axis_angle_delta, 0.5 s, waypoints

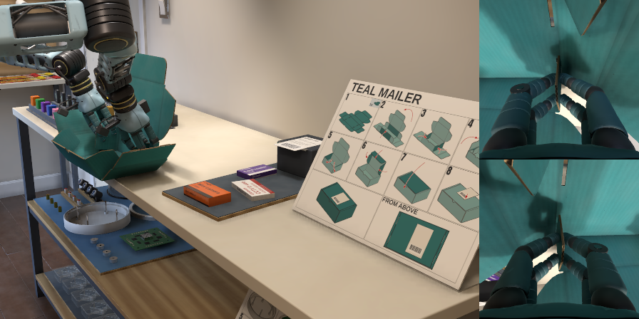R 500 7 877, 37 18 -91, -22 97 10, 0, tips 19 -5 131, 19 8 131, -19 7 130, -19 -6 130. L 470 234 877, 39 -6 -92, -2 100 -8, 0, tips 19 6 131, 19 -8 130, -19 -7 130, -19 6 130. Base. Camera 19 -1390 1275, 46 85 -28, 88 -48 -1

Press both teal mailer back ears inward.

right position: -0.9 0.1 -1.5; rotation: 0.05 0.03 1.00 0.8; thumb: 0.0 1.6 -0.8; index: 0.0 -2.2 -1.2; middle: 0.0 -2.0 -1.1; ring: 0.0 1.9 -1.0
left position: -0.8 -0.2 -1.2; rotation: 0.06 0.93 -0.36 2.3; thumb: 0.0 0.0 0.0; index: 0.0 0.1 -0.1; middle: 0.0 0.1 -0.1; ring: 0.0 0.0 -0.1
base: 0.0 0.0 0.0
